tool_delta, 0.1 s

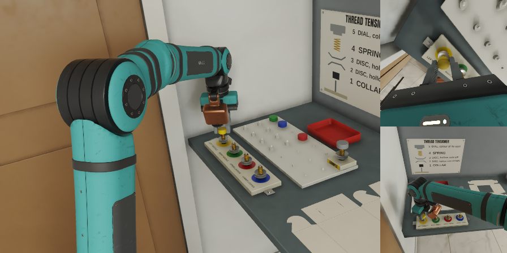R 31 534 1065, 0 100 0, 98 0 -19, 29. Camera 600, -6 43 90, 99 14 0

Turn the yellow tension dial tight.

R501500500500500471515
